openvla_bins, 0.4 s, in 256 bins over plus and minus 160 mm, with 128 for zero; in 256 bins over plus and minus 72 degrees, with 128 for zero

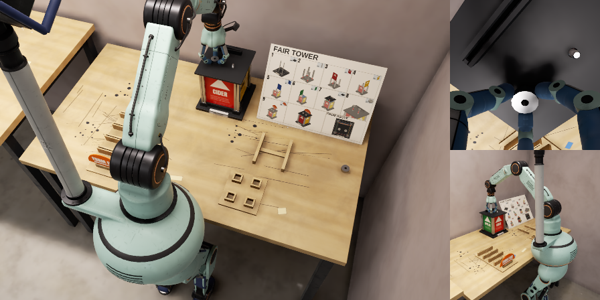R -39 -342 1483, 2 56 83, -8 82 -56, 28, tips 0 -22 146, 20 10 146, -18 12 146. Base. Camera 1252, -2 -57 -82

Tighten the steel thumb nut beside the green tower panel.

128 128 128 128 127 127 73 128 124 128 130 129 128 125 130 128 128 128 128
